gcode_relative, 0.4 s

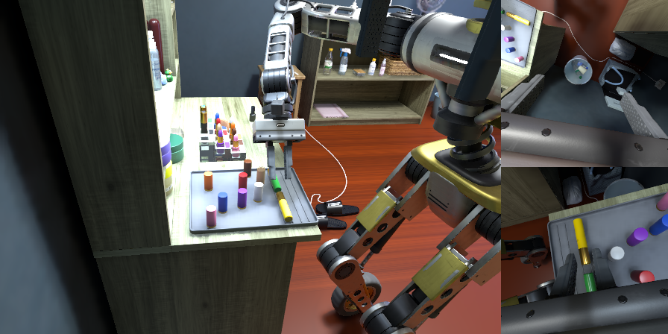R 400 -91 70, 11 57 -81, 98 -19 1, 24. L 460 241 407, 0 0 -100, 0 100 0, 110. Base. Camera 680 458 469, -30 -79 -53, -94 33 5

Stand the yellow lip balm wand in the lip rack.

T1 G91 G1 X-1.9 Y4.8 Z-13.5 A-0.4 B0.1 C0.5 S23.8
